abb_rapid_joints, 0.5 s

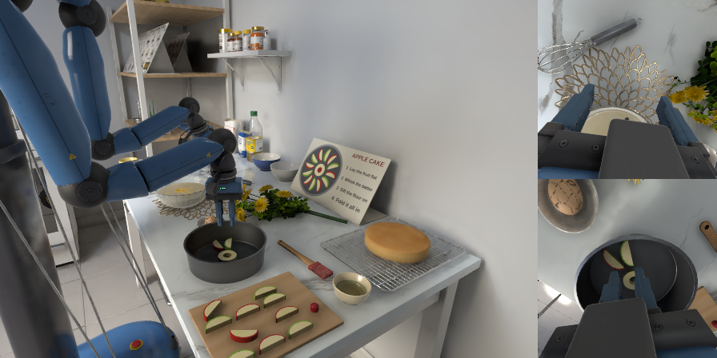R joints -26 5 99 0 -104 -52, 431 -47 94, 1 1 -100, 98 -21 1, 23. L joints 25 -8 122 0 -91 0, 421 377 156, 35 16 -92, 43 -90 1, 94. Torso joints 729. Base. Camera 381 -851 502, 20 92 -34, 98 -21 0
T_ROB_R: MoveAbsJ [-25.5,5.2,99.0,0.1,-103.6,-52.1], vmax, fine, tool0;
T_ROB_R: g_MoveTo 22.8;
T_ROB_L: MoveAbsJ [25.5,-8.3,121.9,0.2,-90.8,0.3], vmax, fine, tool0;
T_ROB_L: g_MoveTo 94.0;
Set_torso [729.3];
Set_base [0.0,0.0,0.0];

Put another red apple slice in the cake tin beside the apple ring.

T_ROB_R: MoveAbsJ [-7.8,-3.5,113.2,0.0,-109.4,-56.8], vmax, fine, tool0;
T_ROB_R: g_MoveTo 31.8;
